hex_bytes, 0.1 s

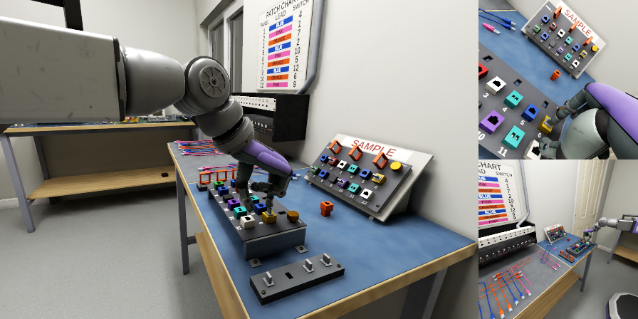R 44 198 371, 0 100 0, 92 0 38, 4, tips 21 29 123, 21 68 123, 5 29 74, -8 27 70, -18 29 63. Base. Camera 285, 0 29 96, 100 -2 0

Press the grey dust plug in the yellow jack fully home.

8027FB826800800800F47800800800800800800800800800800800800800800800800800800
